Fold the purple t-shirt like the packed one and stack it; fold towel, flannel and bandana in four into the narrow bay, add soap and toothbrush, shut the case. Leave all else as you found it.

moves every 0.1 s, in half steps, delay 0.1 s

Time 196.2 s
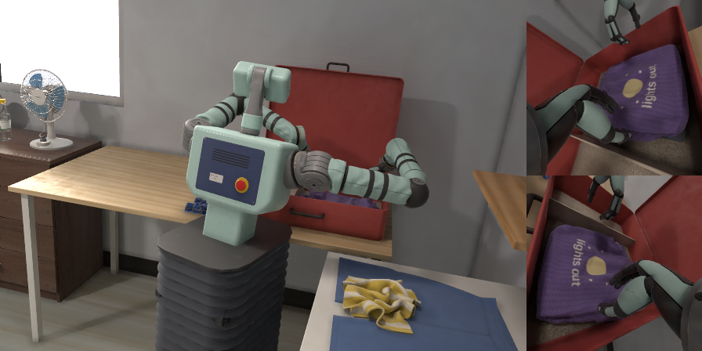C518 R614653684501600493444506583034t513517604i517563605m504566605e623622598 L558653698496600495410494456041t513487605i517434605m504434605e480587731

R483516470495470509500 L496518468491528495500e494532511
R483528473495472506500 L495528472493528496500
R485534474495472506500 L495534472493528496500
R485534477495472506500 L493534474494528498500
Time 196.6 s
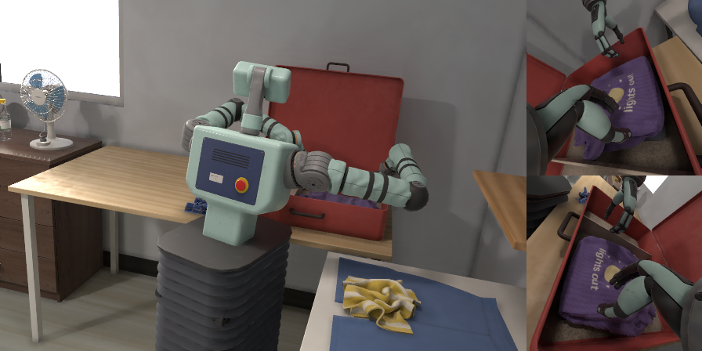C518 R611658677496599490427504568039t513514605i517565605m504566605e623624597 L558658691498599490403496477040t513486605i517435605m504434605e478594734

R485534477495472503500 L493534474493528499500
R485532474495472503500 L495534472491528498500
R485532474496472505500 L495534472493528496500
R485530477496474505500 L495530475494526498500
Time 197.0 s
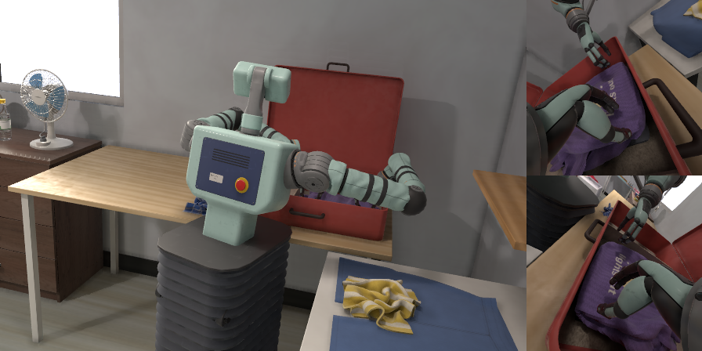C518 R608666672495599485414503550039t513514605i517565605m504565605e622628597 L557666685496599485400496499040t513487605i517435605m504434605e478604735

R490518487496484502500 L496518486
L497504495498504499500
R497496497
hold
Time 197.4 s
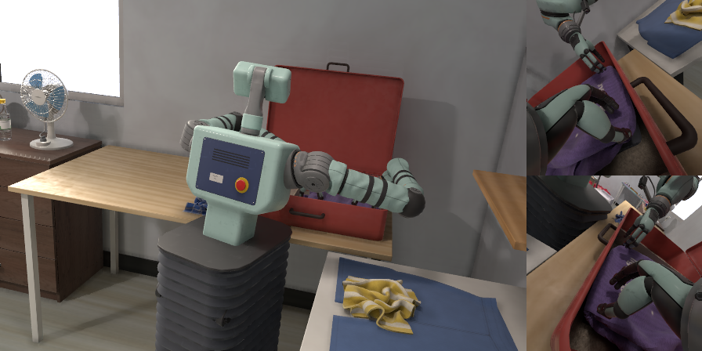C518 R607670670496598483409503541039t513514605i517565605m504565605e622630598 L557670682496599483400497509040t513487605i517435605m504434605e478608735

R497498500 L498498499
R496506502 L503506500
R496512502 L508514499
R494516501 L511518499
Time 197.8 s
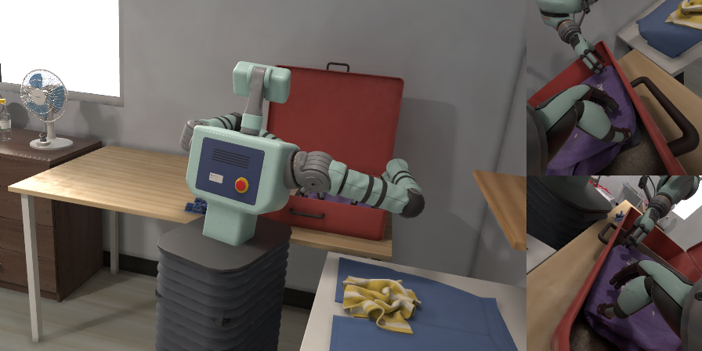C518 R606671670496598483409503541039t513514605i517565605m504565605e622630598 L558671682496598483400497509040t513487605i517435605m504434605e478609735

R494516501 L510518498
R493516502 L510516498
R493516502 L508516499
R496514499 L504516498
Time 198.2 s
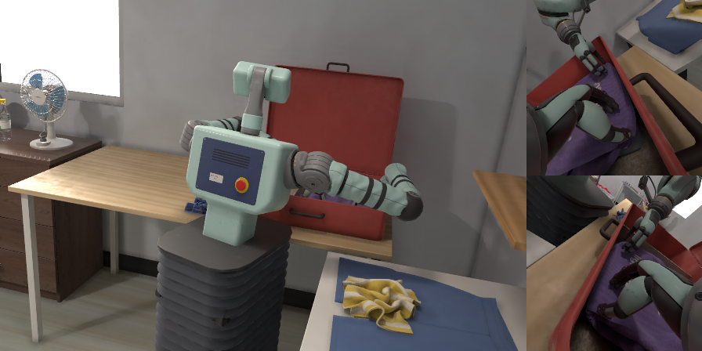C518 R606675670495598483409503542039t513514605i517565605m504565605e621633599 L561675682496598483400497509040t513487605i517435605m504434605e481613734

R497512497 L500512497
R497512497 L497510497
R497510497 L498510499
R497504500 L498506499
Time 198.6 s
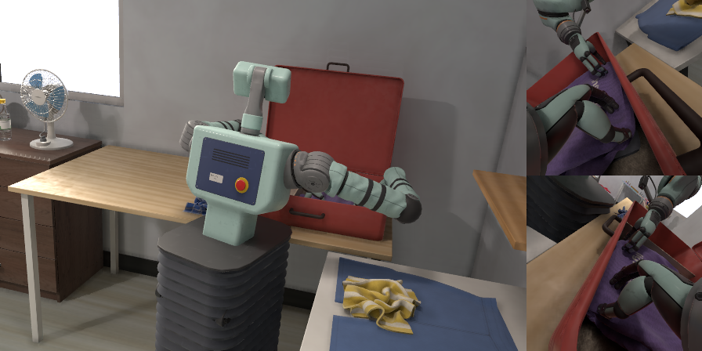C518 R606679670496598483409503541039t513514605i517565605m504565605e620635598 L561679682496598483400497508040t513487605i517435605m504434605e481616733

hold
Rt500499500m499500501
R498498499
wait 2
R498500499 L498500499
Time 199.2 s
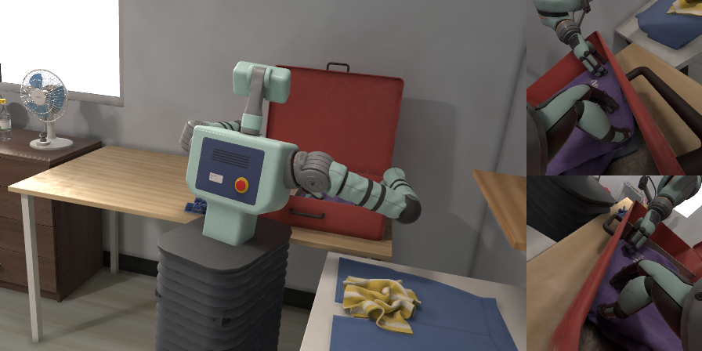C518 R605679670496598483409503541039t513513604i517565605m503565605e620636599 L561680682496599483400497508040t513487605i517435605m504434605e482616733

R498502499m500501500
L497500500
L496500499
R498502499 L497500497
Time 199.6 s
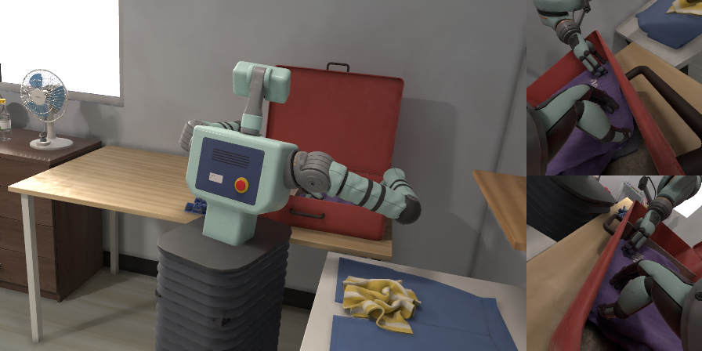C518 R605680670496598483409503541039t513513604i517565605m504565605e620636599 L561680682496599483400497508040t513487605i517435605m504434605e482617733

L498500499m499501500
hold
L498500499
hold
R498502499 Lm500500501
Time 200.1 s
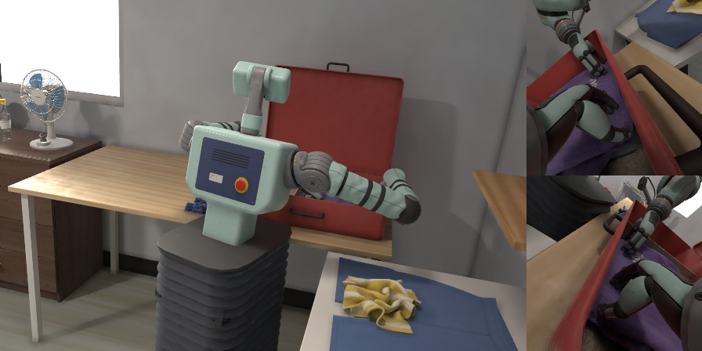C518 R606680670496598483409503541039t513513604i517565605m504565605e620636598 L561681682496599483400497508040t513487605i517435605m503435605e482617733

L497500500
Rm499502501
Lt500500499
hold
Rt499499500
Lm501500500
Rt500502500i500499500m500500501 Lt500498500i500501500m500501500
R498502499t501510499i500493499m500497500 Lt500490499i500507499m500504499
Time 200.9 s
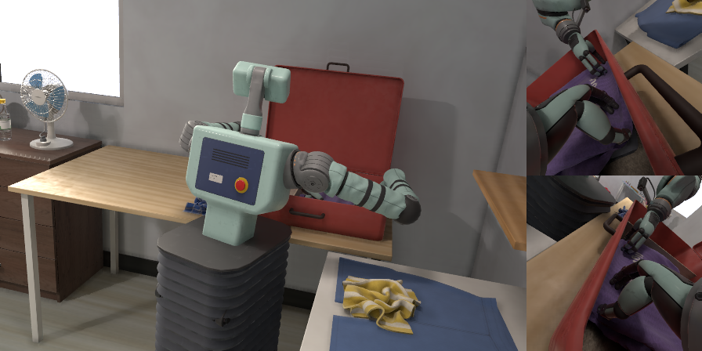C518 R606680670495598483409503541039t512513604i517565605m503565605e620636598 L561681682496599483400498508040t513487604i517435605m504435605e481618733

Rt501518497i500488498m500495499 Lt501482497i500512498m500507498
Rt501519496i500488498m500493499 L497502497t501479495i500514497m500509498
R498502499t501516496i500490498m500492499 Lt501481495i500513497m500509498
Rt501507498i500495499 L498498499t501491498i500507499
